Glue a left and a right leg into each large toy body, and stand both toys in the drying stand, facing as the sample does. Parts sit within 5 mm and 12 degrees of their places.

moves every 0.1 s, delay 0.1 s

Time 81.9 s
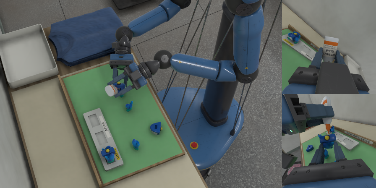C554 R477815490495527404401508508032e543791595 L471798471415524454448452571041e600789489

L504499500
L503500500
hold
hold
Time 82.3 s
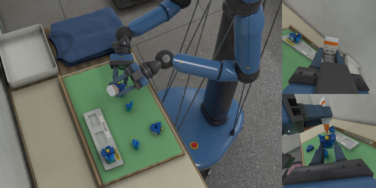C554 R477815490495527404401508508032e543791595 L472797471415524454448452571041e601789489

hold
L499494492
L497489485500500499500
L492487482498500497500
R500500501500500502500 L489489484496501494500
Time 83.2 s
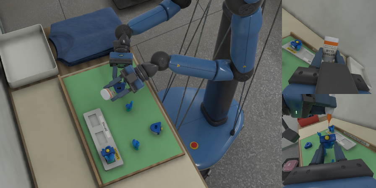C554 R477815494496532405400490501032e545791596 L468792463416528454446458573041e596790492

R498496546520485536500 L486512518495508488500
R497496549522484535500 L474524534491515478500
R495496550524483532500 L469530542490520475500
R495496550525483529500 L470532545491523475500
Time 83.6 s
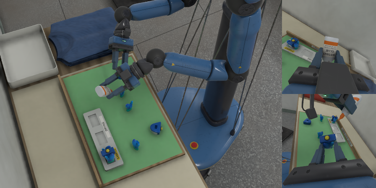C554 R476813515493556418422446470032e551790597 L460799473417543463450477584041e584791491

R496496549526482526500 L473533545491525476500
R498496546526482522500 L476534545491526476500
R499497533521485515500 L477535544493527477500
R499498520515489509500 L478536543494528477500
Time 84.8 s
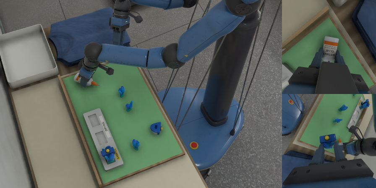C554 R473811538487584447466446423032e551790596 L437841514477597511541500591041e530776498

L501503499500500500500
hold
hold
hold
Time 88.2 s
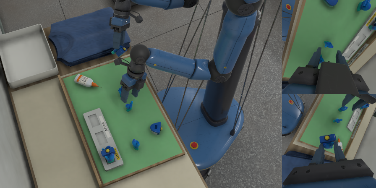C554 R473811538487584447466446423032e551790596 L486826482480596482430473434051e575791491

L496519497
L496524496
L496524496
L497518497
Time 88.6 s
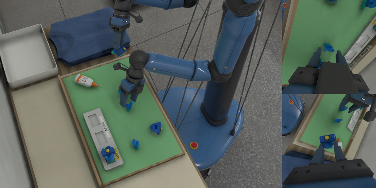C554 R473811538487584447466446423032e551790596 L484836480480596481430472435051e575791491

L498509498
L499503500
hold
hold
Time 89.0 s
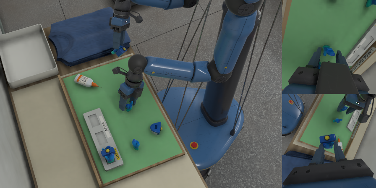C554 R473811538487584447466446423032e551790596 L484838480479596481430472435051e575791491

L500499500500500500460
L500500500500500500460
L500500500500500500460
L501500500500500500460
L501499500500500500490
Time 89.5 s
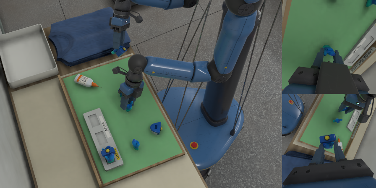C554 R473811538487584447466446423032e551790596 L484838480479596481430472435034e575791491

L500499500500500500490
L500500500500500500490
hold
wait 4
R497498491500498501500 L500491500500503501500
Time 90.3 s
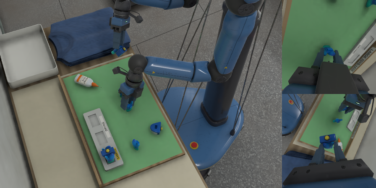C554 R473811538487584447466446423032e551790596 L484838480479596481430472435033e575791491

R493496480499495502500 L499482499498509501500
R489494467499491502500 L497481498494523501500
R485491456499489502500 L495482497491536500500
R483490450499489502500 L494484496488543500500
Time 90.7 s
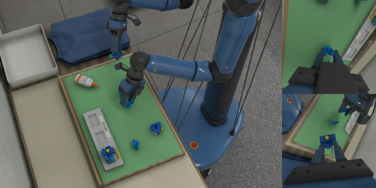C554 R471809530489583446473445421032e544791594 L483832480475595481420468449033e577791491

R482490448498489502500 L494486496486545499500
R483489448499490501500 L494488496484544499500
R483489449500491500500 L493488497482544499500
R483490452500492499500 L493488497481544498500
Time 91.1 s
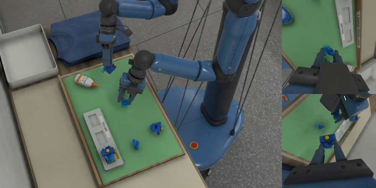C554 R463805507496583444488444418032e525790582 L480826478463591482407466516033e580791491

R485491457501494498500 L492489497480543498500
R489493467501496498500 L492489497479543498500
R493495479501497499500 L492489497478542498500
R496497489 L491489498477542498500
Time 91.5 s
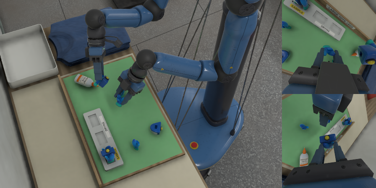C554 R457802488504584445494445416032e511784568 L477821477454587482439484577033e581791491

R498498494 L490489499476541498500
R499499497 L489489500475540499500
R499499498 L488489501476536499500
R499499499500500499500 L487489503483525499500
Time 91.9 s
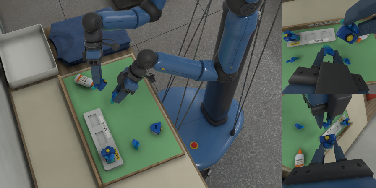C554 R456801485505584446495446416032e508783565 L473816476446582483496518598033e581791491

L486490505491515500500
L490493505496507500500
L494496504
L497497502
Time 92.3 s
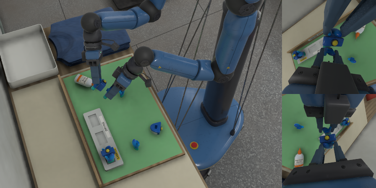C554 R456801484506584446495446416032e508783565 L467812477442580484522534591033e577791491

L498498500
hold
L500500500
hold
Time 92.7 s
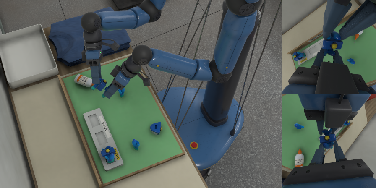C554 R456801484506584446495446416032e508783565 L466812478442580484522534591033e575791491

hold
L498499502
L496497504500501499500
L495496504
R500500500 L494496503
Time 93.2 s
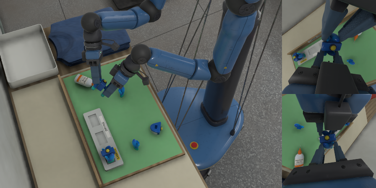C554 R456801484506584446495446416032e508783565 L465811479443580484523534591033e574791491

L495497503
L497497503
L498497503
L498496502
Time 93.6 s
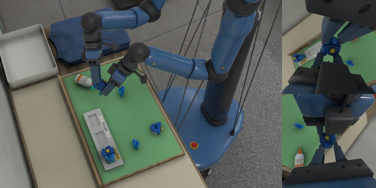C554 R455801485505584446495446416032e508782565 L463810480443581484523534591033e571791491

L498497502
hold
R502502499500499500500
hold
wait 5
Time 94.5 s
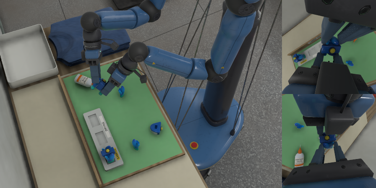C554 R455801485505584446495446416032e508782565 L463810480443581484523534591033e571791491

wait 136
R502501499 L499498501
R501500500 L500499501
L500499501500500500500
L501500500
R500500500
R500500500 L502501499
hold
R500499500500500501500
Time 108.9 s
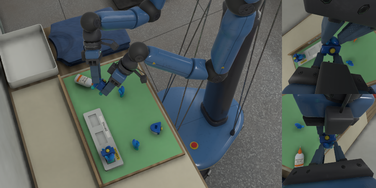C554 R455801485506584446495446416032e508782565 L463810480443581483522535591033e571791491

R499499501
hold
L501500500500500500517
hold
hold
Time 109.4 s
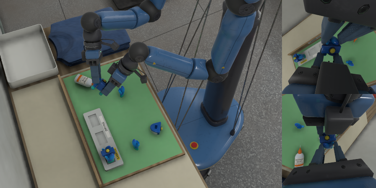C554 R455801485505584446496446416032e508783565 L463810480443580483522535591033e572791491

hold
L501500500
hold
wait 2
L509497499
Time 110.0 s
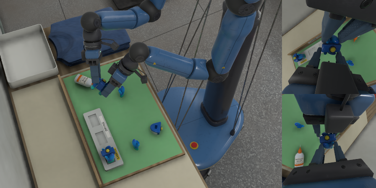C554 R455801485505584446496446416032e508783565 L464810480443580483522535591050e572791491

L519493498
L526491495500500499500
R501500499500501499500 L529492490500500498500
R499503496499506495500 L527498475501500495500
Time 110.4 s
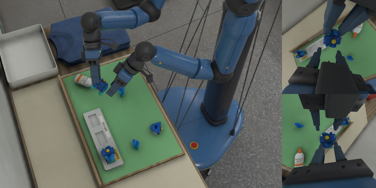C554 R455801485505584446496446416032e508783565 L471808479443581484523534591050e578791491

R496507493498513489500 L522505462502499491500
R492514486498521481500 L515507465503499491500
R489521480499527474500 L508506475502500493500
R488525478500531469500 L503503487
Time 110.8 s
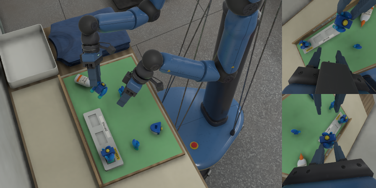C554 R453806480510581443464449422032e504781563 L481809465453587486526528592050e578791491

R489527479502532468500 L501501496500500499500
R490529481505529469500
R492529484507526470500
R495525490507518478500
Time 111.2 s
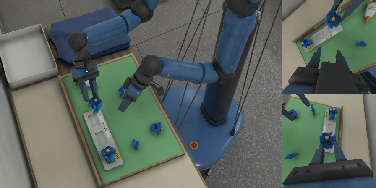C554 R449817472520578440420477444032e498776558 L482810462455588487526528592050e578791491

R497519496505510487500
R499512499503505494500
R500507501501502498500
R501503501
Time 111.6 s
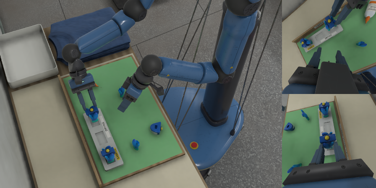C554 R447826469527577442408502460032e493771554 L481810462455588487526528592050e578791491

R500501500
R500501500
hold
hold
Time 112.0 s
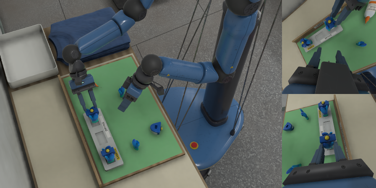C554 R447827469527577442408502460032e493771554 L482810463455588487526528592050e578791491

hold
hold
hold
R500506500499499500500
R500512500499499499500
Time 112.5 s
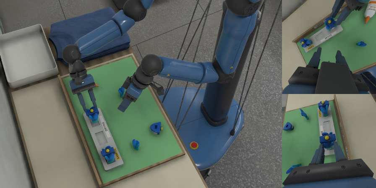C554 R447827469527577442408502460032e493771554 L482810463455588487526528592050e578791491

R500511500
R500508500
R500505500
R500503500500500500517
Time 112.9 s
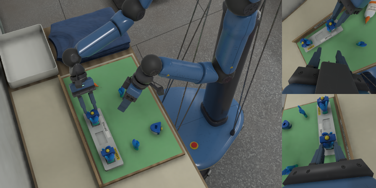C554 R447832469528576442409503459032e491769553 L482810463455588487526528592050e578791491

hold
hold
hold
hold
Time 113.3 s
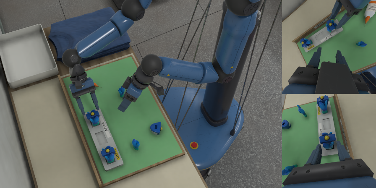C554 R447832469528576441409503459049e491769553 L482810463455588487526528592050e578791491

hold
R498491506
R495481513500500501508
R493476520498500507500
R493474526496501513500 L500499501
